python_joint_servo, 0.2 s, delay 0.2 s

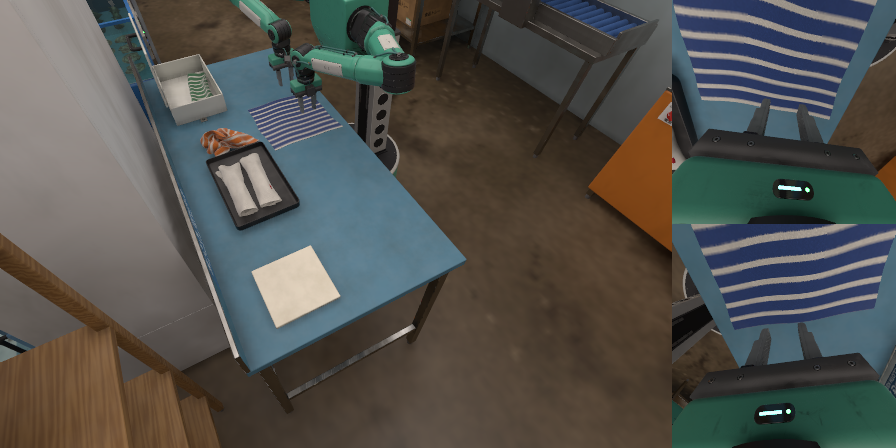R joints 104 8 -100 116 -81 77 15, 383 68 97, 0 -1 -100, 100 1 0, 41. L joints 119 68 -119 138 95 -80 -23, 385 286 99, 1 -1 -100, -100 1 -1, 40. Torso joints 535. Base. Camera 865 1416 967, -28 -53 -80, -88 48 -1
right.servo_j([1.820, 0.134, -1.754, 2.020, -1.410, 1.340, 0.265])
right.gripper.move(0.041)
left.servo_j([2.074, 1.188, -2.082, 2.414, 1.658, -1.401, -0.406])
left.gripper.move(0.040)
torso.move(0.535)
base.move(0.000, 0.000, 0.000)

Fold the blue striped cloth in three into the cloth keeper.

right.servo_j([1.805, 0.088, -1.762, 2.036, -1.433, 1.322, 0.328])
left.servo_j([2.057, 1.252, -2.101, 2.458, 1.610, -1.410, -0.414])
base.move(0.000, 0.000, 0.001)
